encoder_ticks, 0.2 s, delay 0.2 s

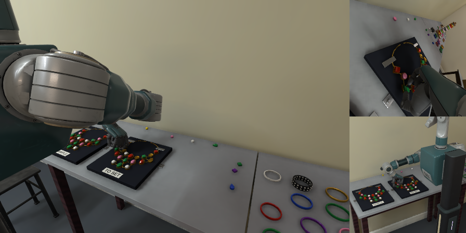R joints 66 -10 -95 71 68 -114 156, 401 143 25, -26 6 -96, 23 -97 -12, 10, tips 18 28 107, 18 62 108, 6 45 63, -10 42 56, -22 42 51. Torso joints 721. Base. Camera -107 -435 491, 82 43 -39, 45 -89 -3
2795,1930,963,2859,2825,749,3823,10,18,28,107,18,62,108,6,45,63,-10,42,56,-22,42,51,721,0,0,2048

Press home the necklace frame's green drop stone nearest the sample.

2858,1894,869,2850,2888,734,3881,15,18,25,106,17,68,107,6,43,73,-10,40,64,-22,40,56,720,0,0,2048
